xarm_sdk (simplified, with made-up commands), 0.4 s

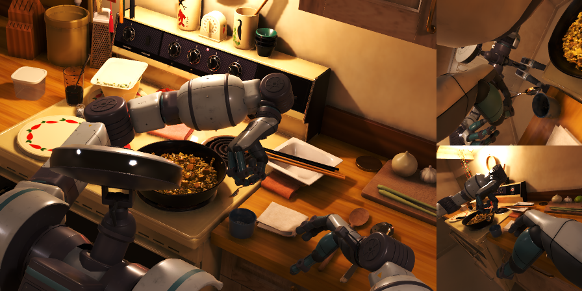R 503 -262 122, -17 69 -70, 94 33 11, 98, tips 21 -1 153, 30 117 155, 6 117 155. L 612 -60 147, -35 -46 -82, 93 -30 -23, 0, tips 25 -49 133, 27 -69 136, 9 -54 88. Camera -703 -734 1173, 73 43 -53, 54 -84 7
right.set_servo_cartesian([502.7, -261.5, 121.8, 171.4, -44.6, 115.6])
right.set_gripper_position(698)
right.move_thumb(21.2, -1.3, 153.4)
right.move_index(30.1, 116.8, 155.0)
right.move_middle(5.7, 116.8, 154.9)
left.set_servo_cartesian([611.8, -60.4, 147.1, -164.4, 32.1, 80.2])
left.set_gripper_position(0)
left.move_thumb(24.6, -49.2, 133.0)
left.move_index(27.2, -69.2, 135.7)
left.move_middle(9.0, -54.3, 88.2)

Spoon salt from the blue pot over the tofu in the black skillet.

right.set_servo_cartesian([502.5, -261.5, 121.6, 171.4, -44.7, 115.6])
right.set_gripper_position(700)
right.move_thumb(21.1, -1.3, 153.4)
right.move_index(30.1, 117.0, 155.0)
right.move_middle(5.7, 117.0, 154.9)
left.set_servo_cartesian([591.8, -103.3, 100.4, -164.2, 29.7, 74.7])
left.set_gripper_position(3)
left.move_thumb(25.4, -51.5, 131.8)
left.move_index(27.4, -66.1, 134.1)
left.move_middle(9.0, -54.3, 88.3)
